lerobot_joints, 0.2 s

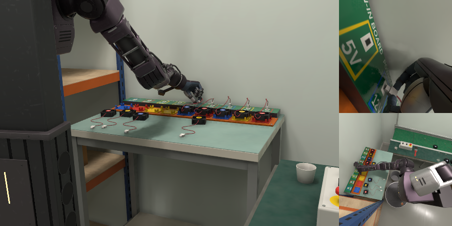R joints 33 21 -21 59 -25 -60 24, 595 -378 33, -7 -63 -78, 97 -24 11, 4, tips 16 26 90, 15 48 92, 6 37 55, -9 35 49, -19 35 44. Torso joints 730. Base. Camera -884 -584 379, 94 22 -25, 22 -98 -3
{"j1.pos": 32.7, "j2.pos": 21.2, "j3.pos": -20.5, "j4.pos": 59.2, "j5.pos": -24.5, "j6.pos": -60.2, "j7.pos": 24.4, "grip.pos": 5, "thumb_x.pos": 15.6, "thumb_y.pos": 25.9, "thumb_z.pos": 90.4, "index_x.pos": 15.4, "index_y.pos": 47.6, "index_z.pos": 91.8, "middle_x.pos": 5.6, "middle_y.pos": 36.9, "middle_z.pos": 55.1, "ring_x.pos": -8.8, "ring_y.pos": 35.0, "ring_z.pos": 48.9, "little_x.pos": -18.6, "little_y.pos": 34.7, "little_z.pos": 44.0, "t1.pos": 730.1, "forward.pos": 0.0, "left.pos": 0.0, "turn_left.pos": 0.0}

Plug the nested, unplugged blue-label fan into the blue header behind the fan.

{"j1.pos": 32.7, "j2.pos": 21.0, "j3.pos": -20.6, "j4.pos": 58.9, "j5.pos": -24.8, "j6.pos": -60.1, "j7.pos": 24.7, "grip.pos": 0, "thumb_x.pos": 15.7, "thumb_y.pos": 29.1, "thumb_z.pos": 89.3, "index_x.pos": 16.1, "index_y.pos": 44.2, "index_z.pos": 90.0, "middle_x.pos": 5.6, "middle_y.pos": 36.9, "middle_z.pos": 55.2, "ring_x.pos": -8.9, "ring_y.pos": 35.0, "ring_z.pos": 49.1, "little_x.pos": -17.7, "little_y.pos": 34.9, "little_z.pos": 43.8, "t1.pos": 730.1, "forward.pos": 0.0, "left.pos": 0.0, "turn_left.pos": 0.0}
